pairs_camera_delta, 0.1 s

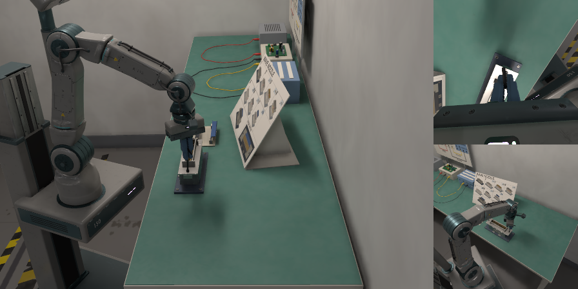R -90 32 1518, 5 87 49, -90 26 -36, 5. Base. Camera 909, -5 -87 -49

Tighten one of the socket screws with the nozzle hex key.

position x=-6 y=+1 z=+0 rotation rx=+1.8 ry=+25.5 rz=+14.5 grip=-5 | base forward=+0 left=+0 turn_left=+0.0
